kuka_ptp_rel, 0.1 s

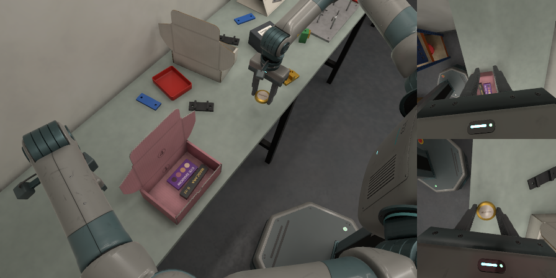R joints 97 55 -112 124 -96 75 -7, 491 -282 912, 0 0 -100, 97 -23 0, 57. L joints 108 38 -107 70 105 -90 -73, 726 339 1093, 0 0 -100, 97 -22 0, 40. Torso joints 728. Base. Camera 369 466 1825, 21 -47 -86, -91 -42 1

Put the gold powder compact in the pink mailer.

R: PTP_REL {A1 -0.05, A2 -3.85, A3 0.72, A4 -1.62, A5 0.90, A6 0.06, A7 2.08}
R: GRIP(54.7)
L: PTP_REL {A1 0.26, A2 -0.06, A3 0.06, A4 -0.14, A5 0.12, A6 -0.30, A7 -0.07}
SET_torso({t1 -3.4})
